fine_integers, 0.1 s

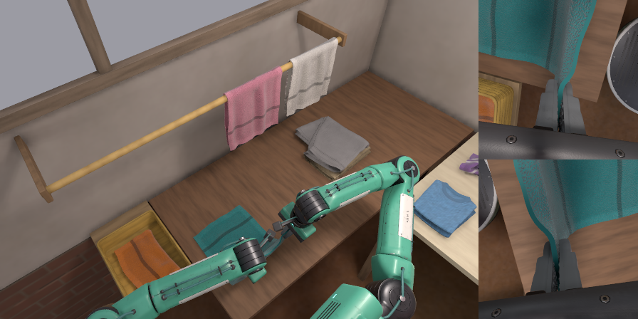R 409 -187 243, 26 15 -96, 97 0 26, 4. L 404 -20 239, 25 -14 -96, -97 0 -25, 3. Base. Camera 50 234 1258, 53 -37 -76, -61 -79 -4
40936,-18682,24295,21267,21595,4411,387,40393,-1966,23911,-21267,21564,-4266,306,0,0,0

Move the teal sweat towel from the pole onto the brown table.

40296,-19038,21561,21751,22136,3615,600,39689,-2219,21203,-21895,21886,-3415,25,0,-10,3
